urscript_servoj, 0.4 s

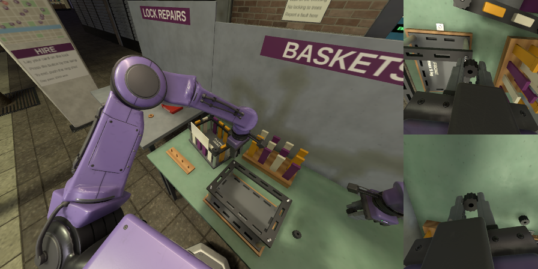R joints 125 60 30 92 87 66 -89, 530 -428 916, 12 0 -99, -99 -1 -12, 25. L joints 133 7 36 91 -21 -61 129, 528 65 1008, 6 -3 -100, 92 -39 7, 25. Torso joints 787. Base. Camera 123 36 1505, 63 31 -71, 45 -90 0
servoj([2.1892, 1.0552, 0.5159, 1.5987, 1.5256, 1.1441, -1.5578]) # right
rq_move(188) # right
servoj([2.3291, 0.1166, 0.6231, 1.5955, -0.3725, -1.0703, 2.2491]) # left
rq_move(187) # left
set_torso([0.787])
set_base([0.000, 0.000, 0.0000])

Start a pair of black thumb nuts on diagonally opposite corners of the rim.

servoj([2.3240, 1.0082, 0.5280, 1.8241, 1.5045, 1.2587, -1.7058]) # right
rq_move(255) # right
servoj([2.6491, 0.2416, 0.6115, 2.0389, -0.3352, -1.0345, 2.4336]) # left
rq_move(214) # left
